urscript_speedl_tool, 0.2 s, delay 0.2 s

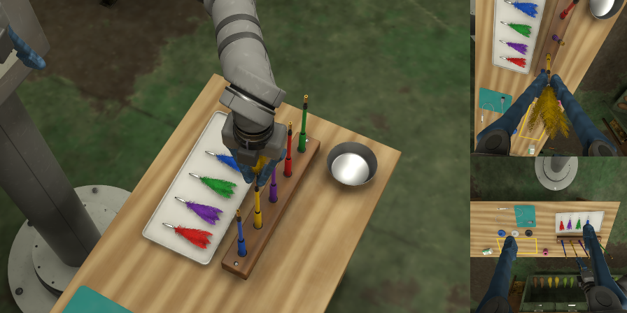R -359 747 526, 0 100 0, 33 0 94, 124. L -9 1027 540, 0 100 0, 95 0 -32, 5. Camera 1292, -4 87 49, 100 5 0

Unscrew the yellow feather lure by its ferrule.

speedl(in_tool([0.000, 0.000, 0.000, 0.00, 0.00, 0.00]), a=5) # right
rq_move(0) # right
speedl(in_tool([0.000, 0.000, 0.000, 0.02, -0.04, -1.76]), a=5) # left
rq_move(255) # left
